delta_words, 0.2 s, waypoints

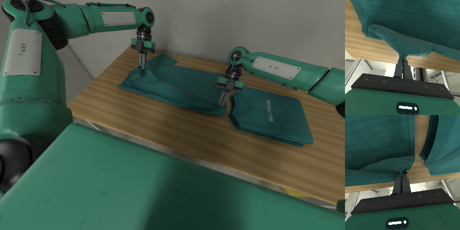R 245 454 362, -18 85 -49, 94 1 -33, 3. L -163 382 555, -17 86 -49, 94 0 -33, 4. Base. Head 18 57. Camera 541, 0 84 54, 100 0 0

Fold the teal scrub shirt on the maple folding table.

R left 6 up 14 near 16 tipaway 0 close 3 L left 12 up 28 near 32 tipaway 2 tipright 1 close 3 B500500500
